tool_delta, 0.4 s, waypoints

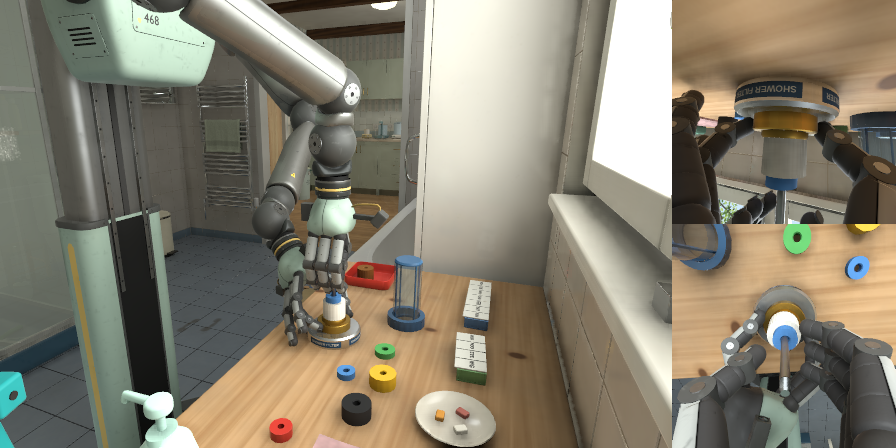R -5 273 663, 0 100 0, -38 0 -93, 35, tips 0 -26 145, 23 23 146, 0 27 147, -23 22 146. L -11 350 668, 53 62 -58, 74 0 67, 52, tips 0 37 144, 23 -78 145, 0 -33 146, -23 -78 145. Base. Camera 385, 0 25 97, 100 0 0

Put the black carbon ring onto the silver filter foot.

R518530430500500500529t500485500i500517501m500513500r500517501 L503499501500500500485t500468490i500500500m500545481r500500500 B500500500
